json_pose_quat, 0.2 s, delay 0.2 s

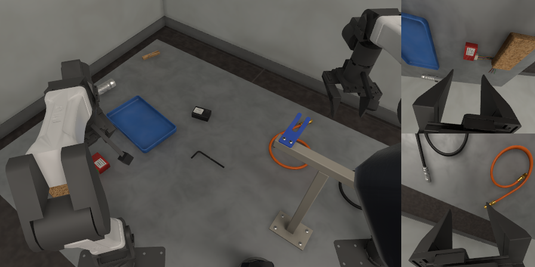R 397 -296 117, -4 1 -100, 0 100 1, 75. L 315 378 109, 33 31 -89, -69 73 -1, 61. Camera -159 125 741, 63 -2 -78, -4 -100 0
{"right": {"position": [0.397, -0.296, 0.117], "rotation": [0.020, 0.001, -1.000, -0.006], "gripper": 0.075}, "left": {"position": [0.315, 0.378, 0.109], "rotation": [0.218, -0.360, 0.903, 0.083], "gripper": 0.061}}

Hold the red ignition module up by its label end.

{"left": {"position": [0.315, 0.383, 0.076], "rotation": [0.243, -0.407, 0.877, 0.082], "gripper": 0.058}}
